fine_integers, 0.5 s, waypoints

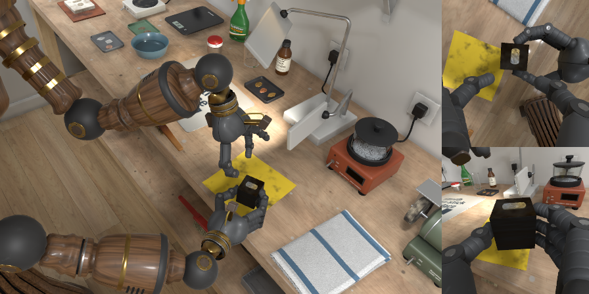R 695 121 1024, 34 94 -9, 94 -34 0, 44, tips 0 -32 145, 23 29 146, 0 29 146, -23 29 146. L 670 143 1116, 32 -12 -94, -34 -94 0, 50, tips 0 34 142, 23 -94 136, 0 -34 144, -23 -94 136. Camera 682 -499 1820, -7 70 -72, 99 14 4
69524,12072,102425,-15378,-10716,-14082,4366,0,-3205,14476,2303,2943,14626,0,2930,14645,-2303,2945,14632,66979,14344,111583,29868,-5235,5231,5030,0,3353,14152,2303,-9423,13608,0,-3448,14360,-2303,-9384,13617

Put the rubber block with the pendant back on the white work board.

69538,12065,102451,-15372,-10712,-14086,2871,0,-1899,14177,2303,2241,14460,0,2158,14519,-2303,2251,14512,66991,14339,111586,29871,-5235,5229,12610,0,7594,14484,2303,-7432,14620,0,-7407,14624,-2303,-7384,14617
